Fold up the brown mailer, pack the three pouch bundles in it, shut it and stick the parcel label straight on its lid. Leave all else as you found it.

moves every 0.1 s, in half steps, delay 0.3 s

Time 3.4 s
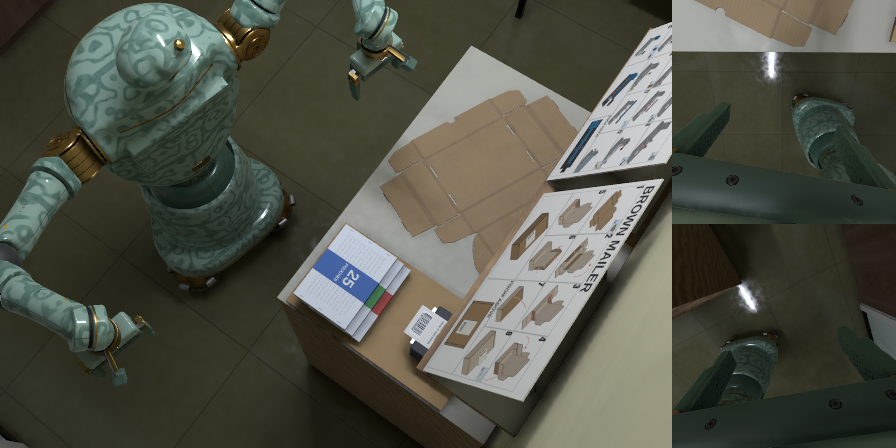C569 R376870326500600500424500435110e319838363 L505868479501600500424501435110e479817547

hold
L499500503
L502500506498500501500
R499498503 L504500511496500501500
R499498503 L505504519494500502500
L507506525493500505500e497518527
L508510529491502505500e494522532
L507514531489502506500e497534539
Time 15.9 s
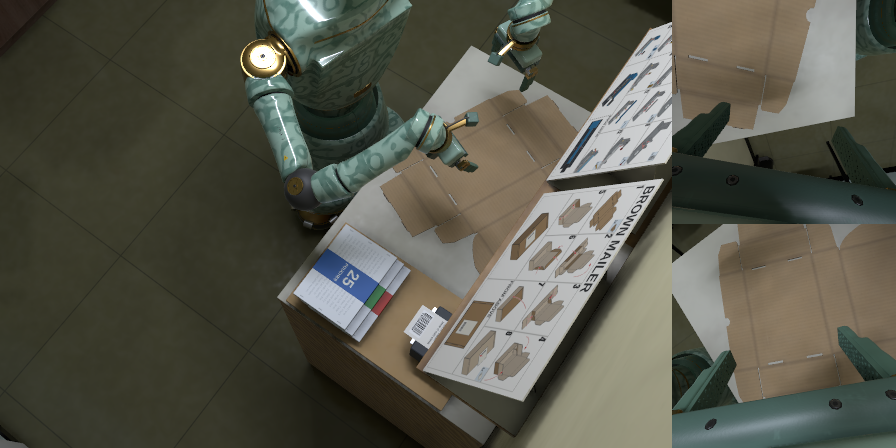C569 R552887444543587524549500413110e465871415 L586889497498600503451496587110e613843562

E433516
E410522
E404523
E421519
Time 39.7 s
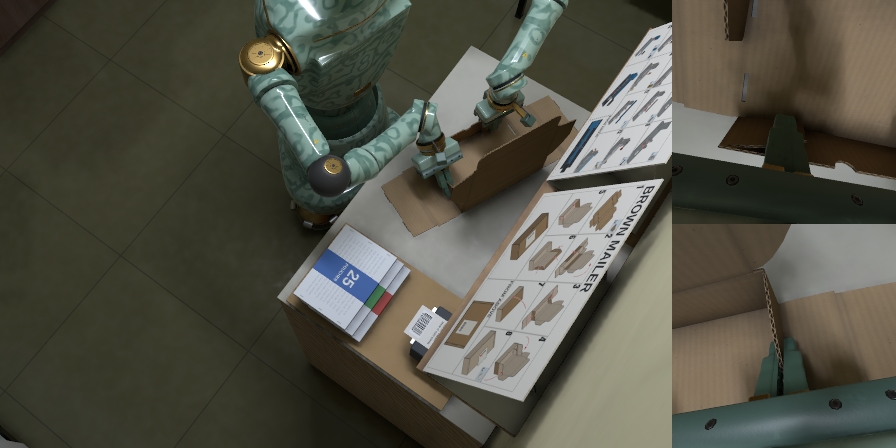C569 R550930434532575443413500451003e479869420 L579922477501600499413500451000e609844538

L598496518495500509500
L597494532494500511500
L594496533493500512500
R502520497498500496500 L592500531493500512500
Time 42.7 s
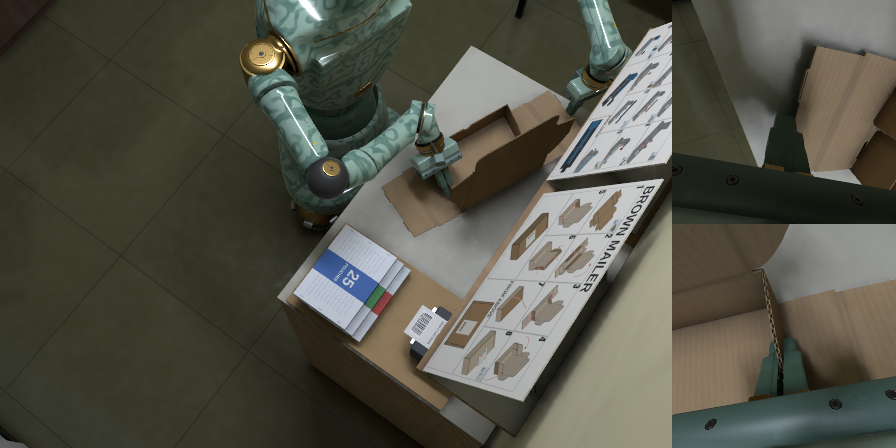C569 R550930434534575443413503451003e478869420 L627922486476596486417472452000e616858560

L468562480
L481552488
R502518497500498497500 L486504492
R502520497498498499500 L480468487498502503500
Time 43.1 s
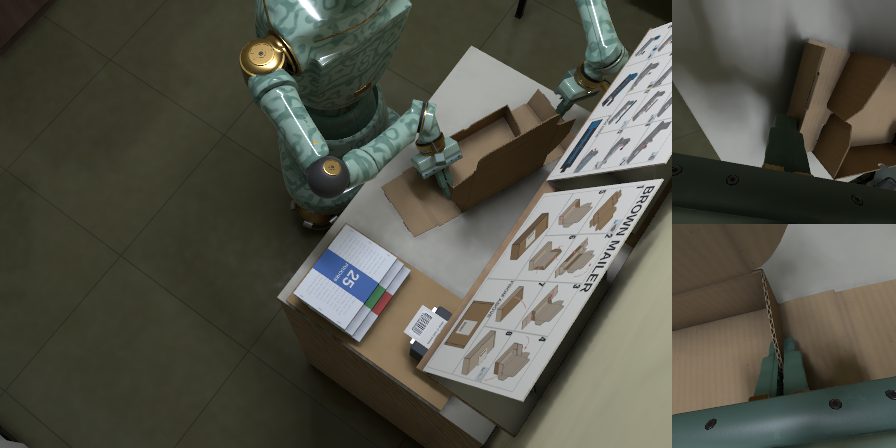C569 R550930434534575443413502451003e478869420 L618921481467592481420462454000e616859559

R502520497497500500500 L470454479496502505500e498478496
L460452474495500509500e498480493
R501520498499500502500 L455458470492500514500e498488496
L465474473486500515540e499500507
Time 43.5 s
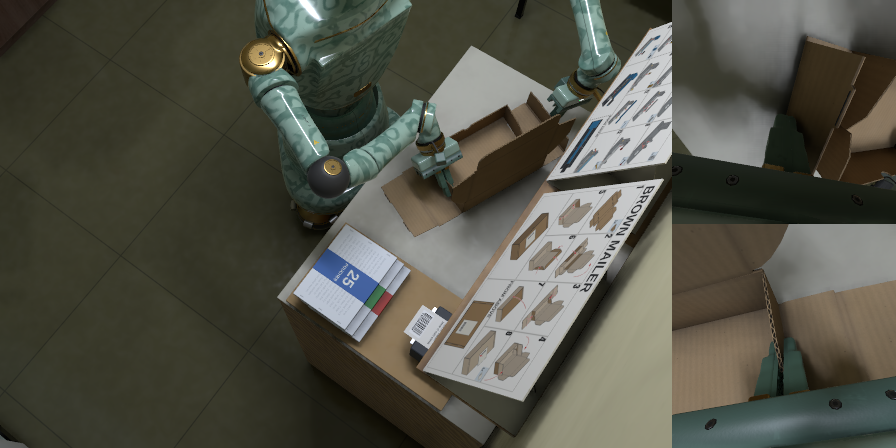C569 R550930434534575443413501451003e478869420 L615923479466592480420461454000e616861558

L485490480477500510540
L488502480474500505536
L475504473478502498500
L465504467485500490500
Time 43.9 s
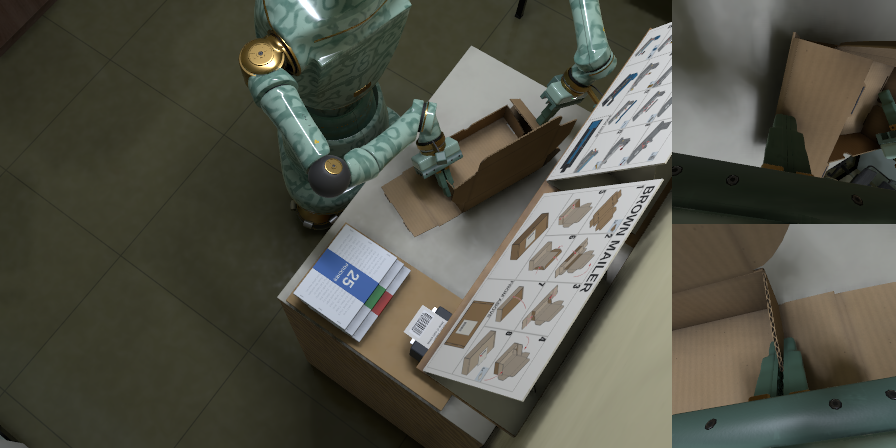C569 R550930434533575442413500451003e479869420 L606914474459588475424452457012e616858558

L465506467488498486500
L473510476492498484500
L485514486496498482500
L496516492501496483500
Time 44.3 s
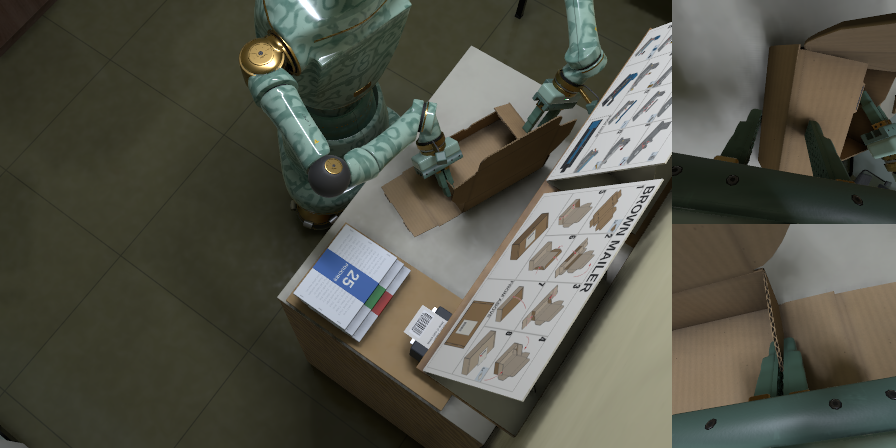C569 R550930434533575442413500450003e479869420 L600915468462583460422448466048e616860561

L498518493504496482500
L499520494505496481500
L501518496505494481500
L502520497505494481500
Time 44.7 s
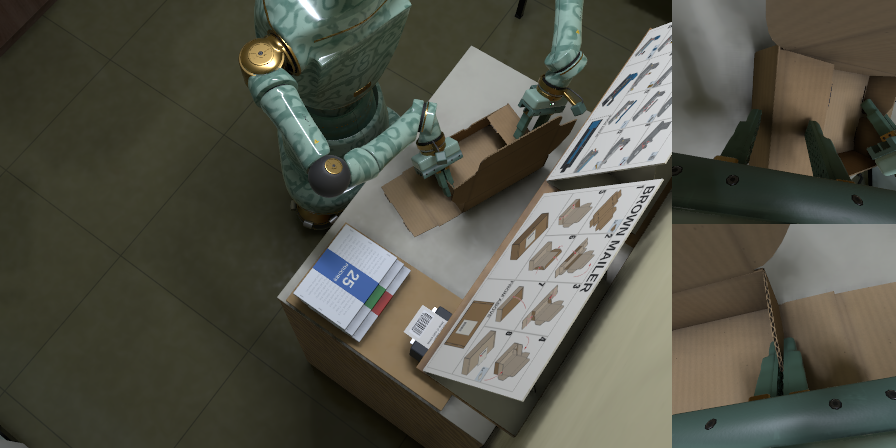C569 R550930434533575442413500450003e479869420 L597916466472586457417456466048e616859560

L502520497503494480500e497482485
L504524498504494478497
L506528499507490472500
L510532500505488468492
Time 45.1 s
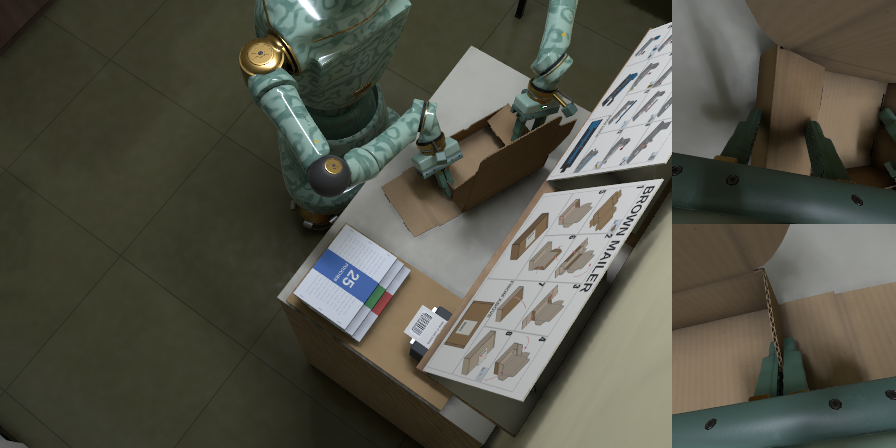C569 R550930434533575442413500450003e479869420 L597919465488590459413470461048e615856557

L513532503501490470500
L514526501498492476490
L518514504499492479486
L516502502498494486469
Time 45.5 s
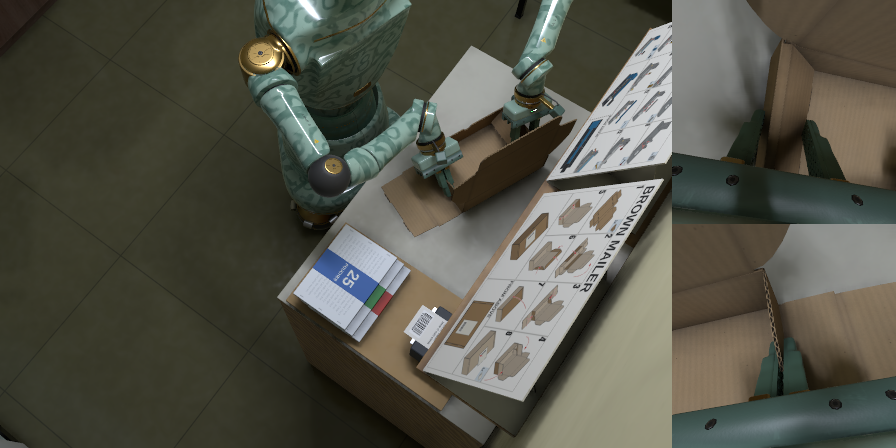C569 R550930434533575442413500451003e479869420 L597923465507591460412487455040e614853552

L518494504499498494500
R501520498 L507490501
hold
hold
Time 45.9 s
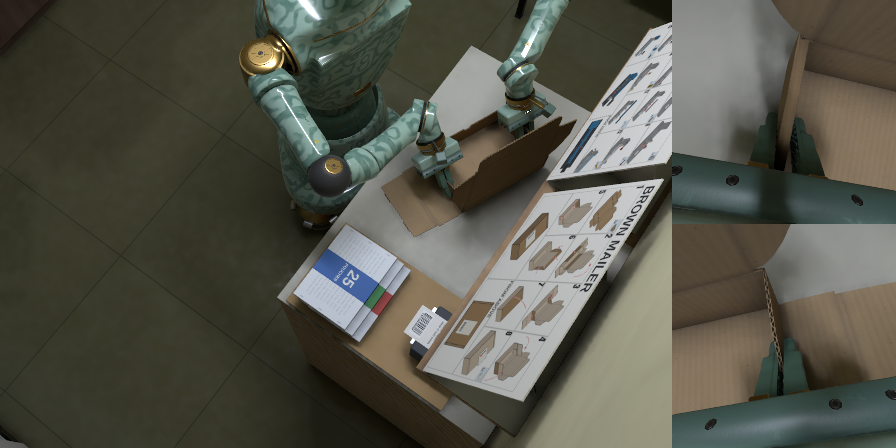C569 R550930434533575442413500451003e479869420 L601926466523588460413500450009e614853551

hold
R500520497499500502508 L503506500487500495508
R500518497499500502533 L501514498474500487500
R494502501505500504500 L501516496471502485500
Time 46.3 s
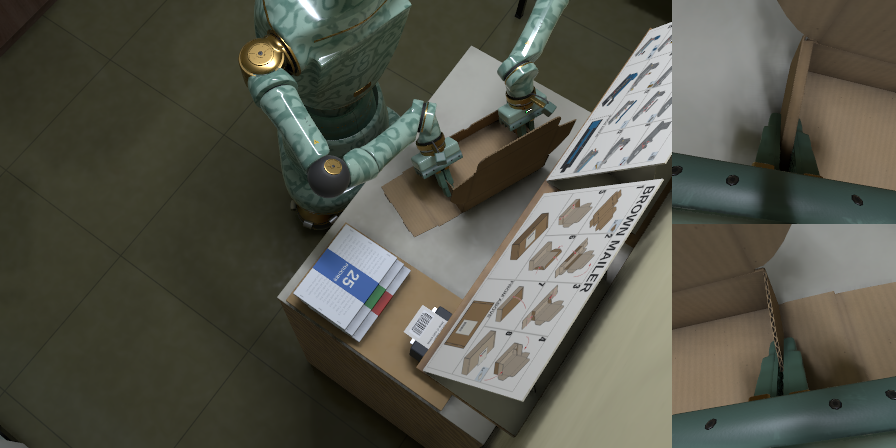C569 R550930433533575442413501451003e479869420 L601925466524588460413501450008e614853550

R485482503512500507500 L504516495477502487500
R481452511525500514500 L505518497486500492500
R479432517537500521500 L506522499
R479432514542498520500 L506524502
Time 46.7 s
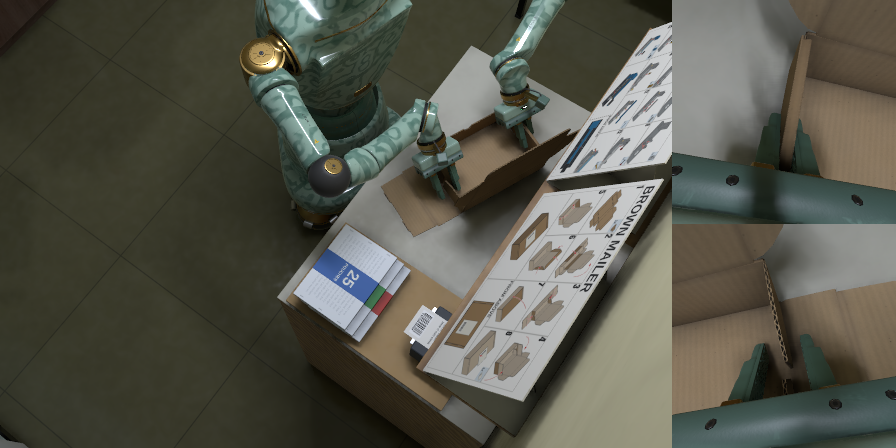C569 R549930434531578445413500451036e479868420 L601927465531578446413500450009e615858554

R481446505540496516500 L508524503
R489468501525498510500
R499488502510500503500 L508524503
hold
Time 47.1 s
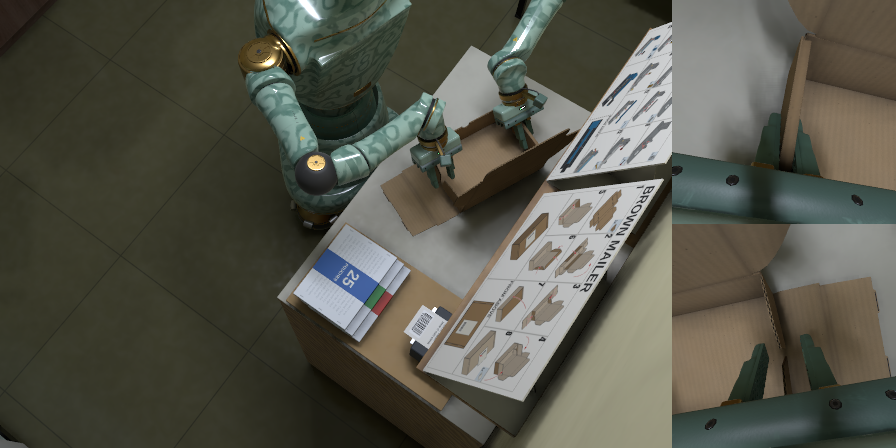C569 R544915437519594472414502450036e471858417 L601927465532576444413500451009e616860555

hold
R501500498
hold
R480502490512498501471 L507518501497500498490
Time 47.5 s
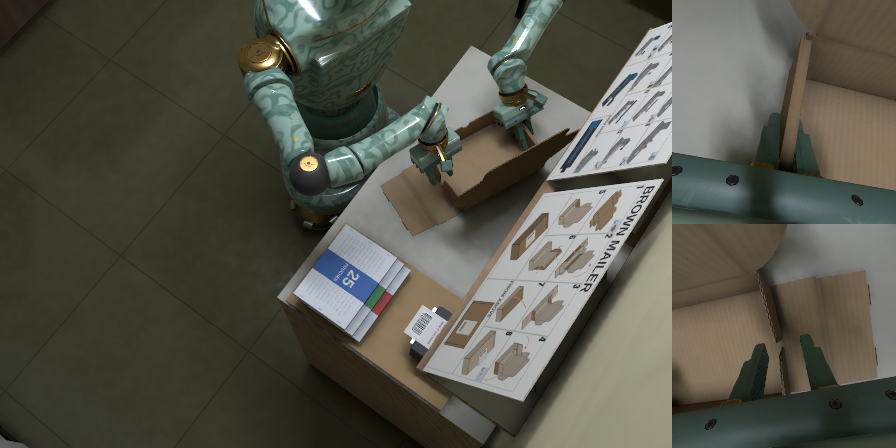C569 R543913437518596477414504450036e470857417 L601927465532576444413500450009e616860555

R441504474530496503500 L504512498
R417512460539496502482 L504510495
R412526454533498500500
R415536453524500498500
R419542452520500498500 L507508498494498501500
